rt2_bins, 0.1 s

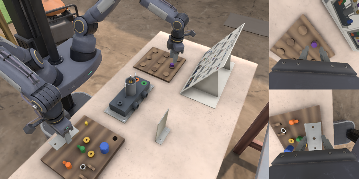R 442 -366 93, 0 0 -100, -99 11 0, 52. L 580 319 72, 0 0 -100, 71 -70 0, 37. Base. Camera 890 -570 806, -36 57 -73, 84 54 1

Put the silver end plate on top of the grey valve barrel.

0 131 145 134 128 128 131 163 128 128 128 128 128 128 169 128 128 128
